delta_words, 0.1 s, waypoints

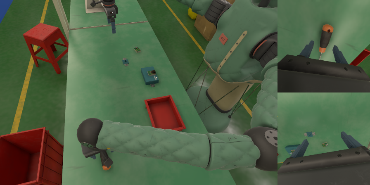R -155 516 911, 0 100 0, -33 0 94, 110. L -134 673 200, 1 100 0, -93 1 -37, 64. Camera 718, 2 79 61, 100 -2 0

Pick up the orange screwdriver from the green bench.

R right 0 tipaway 0 L right 1 down 22 near 1 tipaway 0
